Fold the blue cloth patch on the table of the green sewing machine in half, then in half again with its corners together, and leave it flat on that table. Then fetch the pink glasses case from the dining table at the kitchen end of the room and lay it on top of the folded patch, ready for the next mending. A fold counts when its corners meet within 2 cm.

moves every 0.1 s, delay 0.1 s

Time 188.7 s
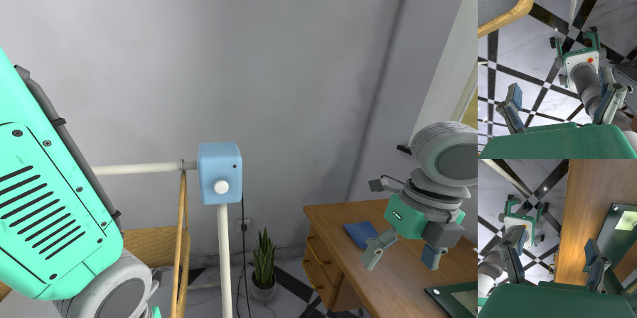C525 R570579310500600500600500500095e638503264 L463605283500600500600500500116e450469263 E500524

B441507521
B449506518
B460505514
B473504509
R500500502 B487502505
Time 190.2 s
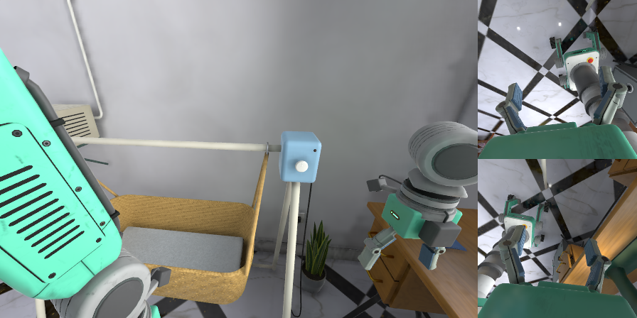C525 R570579311500600500600500500095e636503265 L462605283500600500600500500116e449469264 E500524

B504533574
B505535579
B505537582
B505538584
B505538585
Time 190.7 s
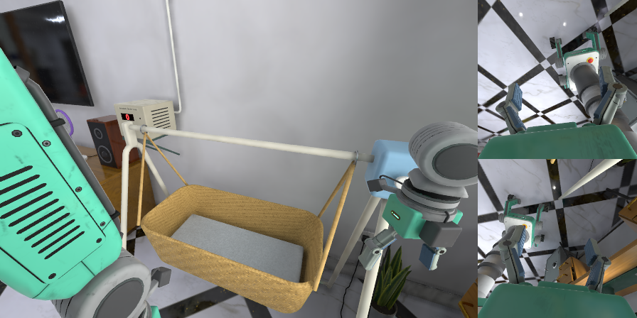C525 R570580311500600500600500500095e636503265 L462605283500600500600500500116e449469264 E500524

B505538586
B505538587
B505538586
B505537584
B505537581
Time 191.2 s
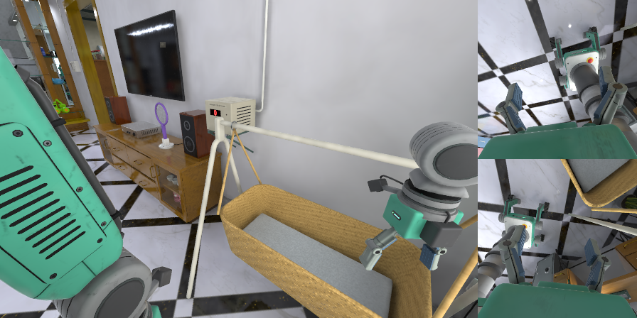C525 R570579311500600500600500500095e637503265 L463605283500600500600500500116e450469263 E500524

B505535579
B505533574
B504531569
B504529563
B504525558
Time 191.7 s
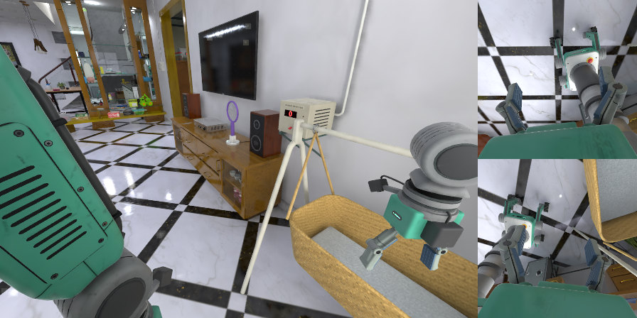C525 R571579311500600500600500500095e638504265 L463605283500600500600500500116e451469263 E500524

B504522551
B503519543
B503516535
B502512528
B501508520
